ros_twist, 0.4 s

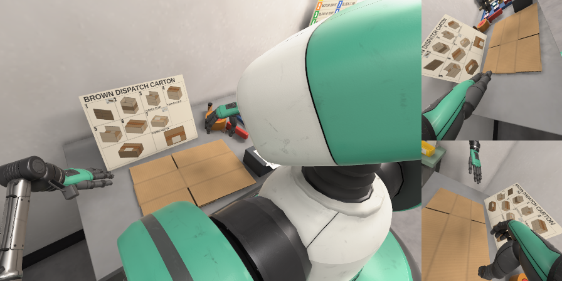R 494 -209 148, 5 13 -99, 54 83 14, 76, tips 15 2 124, 21 92 125, 4 93 125, -12 92 122, -28 93 108. L 469 300 112, -5 14 -99, -54 83 15, 30, tips 55 -104 74, 27 -143 97, 4 -154 102, -17 -145 98, -40 -121 88. Base. Camera -12 229 692, 59 -46 -66, -57 -82 7

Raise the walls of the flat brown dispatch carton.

right_twist: {linear: {x: -0.089, y: -0.118, z: -0.187}, angular: {x: 0.10, y: -0.10, z: 0.90}}
right_gripper: {position: 0.076}
right_thumb: {thumb_x: 0.000, thumb_y: 0.000, thumb_z: 0.000}
right_index: {index_x: 0.000, index_y: 0.000, index_z: 0.000}
right_middle: {middle_x: 0.000, middle_y: -0.003, middle_z: 0.000}
right_ring: {ring_x: 0.000, ring_y: 0.000, ring_z: 0.000}
right_little: {little_x: 0.000, little_y: 0.000, little_z: 0.000}
left_twist: {linear: {x: 0.031, y: -0.023, z: -0.133}, angular: {x: 0.11, y: 0.11, z: -0.92}}
left_gripper: {position: 0.029}
left_thumb: {thumb_x: 0.000, thumb_y: 0.000, thumb_z: 0.000}
left_index: {index_x: 0.000, index_y: 0.000, index_z: 0.000}
left_middle: {middle_x: 0.000, middle_y: 0.000, middle_z: 0.000}
left_ring: {ring_x: 0.000, ring_y: 0.000, ring_z: 0.000}
left_little: {little_x: 0.000, little_y: 0.000, little_z: 0.000}
cmd_vel: {linear: {x: 0.000, y: 0.000}, angular: {z: 0.000}}
